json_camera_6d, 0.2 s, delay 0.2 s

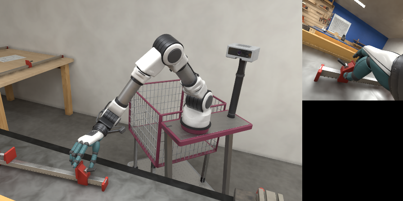R -251 242 887, -20 96 -20, -42 -27 -87, 54, tips 26 20 125, 21 106 124, 2 72 125, -12 77 122. Camera 667, 6 -91 -41
{"arm": {"position": [-0.251, 0.242, 0.887], "rotation": [0.886, 0.088, -0.456, -0.420, -0.266, -0.868], "gripper": 0.054, "thumb": [0.026, 0.020, 0.125], "index": [0.021, 0.106, 0.124], "middle": [0.002, 0.072, 0.125], "ring": [-0.012, 0.077, 0.122]}}

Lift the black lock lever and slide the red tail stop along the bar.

{"arm": {"position": [-0.248, 0.236, 0.883], "rotation": [0.887, 0.087, -0.453, -0.418, -0.264, -0.869], "gripper": 0.052, "thumb": [0.026, 0.020, 0.125], "index": [0.021, 0.106, 0.124], "middle": [0.007, 0.068, 0.126], "ring": [-0.012, 0.077, 0.122]}}
